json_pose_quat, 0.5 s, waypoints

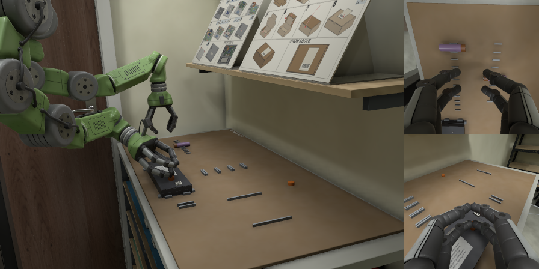R 398 -66 929, 57 -68 -47, -77 -64 0, 0, tips 19 -7 146, 18 5 147, -18 8 146, -18 -5 146. L 465 345 946, 0 0 -100, 100 -1 0, 40, tips 18 28 146, 18 -28 147, -18 -28 147, -18 28 146. Base. Camera 184 -1042 1279, 29 92 -25, 95 -32 -5
{"right": {"position": [0.398, -0.066, 0.929], "rotation": [0.216, 0.776, -0.362, 0.469], "gripper": 0.000, "thumb": [0.019, -0.007, 0.146], "index": [0.018, 0.005, 0.147], "middle": [-0.018, 0.008, 0.146], "ring": [-0.018, -0.005, 0.146]}, "left": {"position": [0.465, 0.345, 0.946], "rotation": [0.001, 0.711, 0.703, 0.001], "gripper": 0.040, "thumb": [0.018, 0.028, 0.146], "index": [0.018, -0.028, 0.147], "middle": [-0.018, -0.028, 0.147], "ring": [-0.018, 0.028, 0.146]}, "base": [0.000, 0.000, 0.000]}

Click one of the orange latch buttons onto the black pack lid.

{"right": {"position": [0.396, -0.068, 0.925], "rotation": [0.218, 0.781, -0.365, 0.456], "thumb": [0.019, -0.004, 0.145], "index": [0.018, -0.001, 0.144], "middle": [-0.018, 0.000, 0.144], "ring": [-0.018, -0.001, 0.144]}, "left": {"position": [0.467, 0.346, 0.945], "rotation": [0.000, 0.711, 0.703, -0.001], "index": [0.018, -0.028, 0.146]}, "base": [0.000, 0.000, 0.001]}
